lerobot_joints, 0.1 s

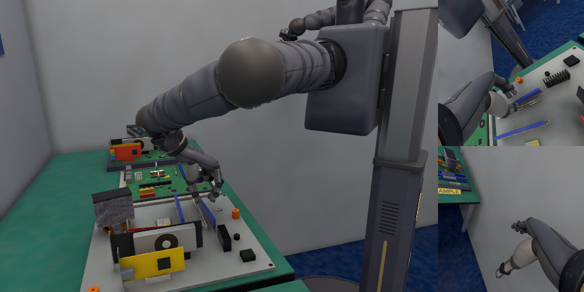R joints 4 126 1 122 101 -44 39, 461 -353 293, 0 0 -100, 100 0 0, 96, tips 15 -12 123, 21 106 124, 4 106 125, -13 107 122, -28 104 102. L joints 79 102 -100 116 118 -84 -115, 240 411 61, 0 0 -100, 54 84 0, 17, tips 15 -31 125, 24 -63 126, 6 -63 126, -10 -40 66, -22 -39 59. Torso joints 663. Base. Camera -202 921 388, 59 -76 -29, -80 -60 -3
{"right_j1.pos": 3.5, "right_j2.pos": 126.5, "right_j3.pos": 1.3, "right_j4.pos": 121.9, "right_j5.pos": 101.4, "right_j6.pos": -44.2, "right_j7.pos": 38.8, "right_grip.pos": 100, "right_thumb_x.pos": 14.9, "right_thumb_y.pos": -12.0, "right_thumb_z.pos": 123.1, "right_index_x.pos": 21.1, "right_index_y.pos": 105.7, "right_index_z.pos": 124.2, "right_middle_x.pos": 3.9, "right_middle_y.pos": 106.3, "right_middle_z.pos": 125.3, "right_ring_x.pos": -12.6, "right_ring_y.pos": 106.7, "right_ring_z.pos": 121.6, "right_little_x.pos": -28.2, "right_little_y.pos": 104.4, "right_little_z.pos": 102.2, "left_j1.pos": 79.2, "left_j2.pos": 101.6, "left_j3.pos": -100.0, "left_j4.pos": 116.5, "left_j5.pos": 118.0, "left_j6.pos": -84.3, "left_j7.pos": -114.5, "left_grip.pos": 18, "left_thumb_x.pos": 15.1, "left_thumb_y.pos": -30.6, "left_thumb_z.pos": 124.8, "left_index_x.pos": 24.1, "left_index_y.pos": -63.0, "left_index_z.pos": 125.8, "left_middle_x.pos": 5.8, "left_middle_y.pos": -62.6, "left_middle_z.pos": 125.8, "left_ring_x.pos": -9.9, "left_ring_y.pos": -39.9, "left_ring_z.pos": 65.8, "left_little_x.pos": -21.6, "left_little_y.pos": -39.3, "left_little_z.pos": 59.4, "t1.pos": 663.5, "forward.pos": 0.0, "left.pos": 0.0, "turn_left.pos": 0.0}

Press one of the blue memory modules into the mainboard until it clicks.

{"right_j1.pos": 3.5, "right_j2.pos": 126.5, "right_j3.pos": 1.4, "right_j4.pos": 121.9, "right_j5.pos": 101.4, "right_j6.pos": -44.2, "right_j7.pos": 38.8, "right_grip.pos": 100, "right_thumb_x.pos": 14.9, "right_thumb_y.pos": -12.0, "right_thumb_z.pos": 123.1, "right_index_x.pos": 21.1, "right_index_y.pos": 105.6, "right_index_z.pos": 124.3, "right_middle_x.pos": 3.9, "right_middle_y.pos": 106.3, "right_middle_z.pos": 125.3, "right_ring_x.pos": -12.6, "right_ring_y.pos": 106.7, "right_ring_z.pos": 121.6, "right_little_x.pos": -28.2, "right_little_y.pos": 104.3, "right_little_z.pos": 102.2, "left_j1.pos": 79.0, "left_j2.pos": 101.5, "left_j3.pos": -100.4, "left_j4.pos": 116.3, "left_j5.pos": 117.7, "left_j6.pos": -83.5, "left_j7.pos": -115.1, "left_grip.pos": 18, "left_thumb_x.pos": 15.0, "left_thumb_y.pos": -29.9, "left_thumb_z.pos": 124.7, "left_index_x.pos": 24.1, "left_index_y.pos": -62.9, "left_index_z.pos": 125.9, "left_middle_x.pos": 5.8, "left_middle_y.pos": -63.0, "left_middle_z.pos": 125.9, "left_ring_x.pos": -10.0, "left_ring_y.pos": -40.0, "left_ring_z.pos": 65.8, "left_little_x.pos": -21.3, "left_little_y.pos": -39.4, "left_little_z.pos": 59.5, "t1.pos": 663.5, "forward.pos": 0.1, "left.pos": 0.0, "turn_left.pos": 0.0}
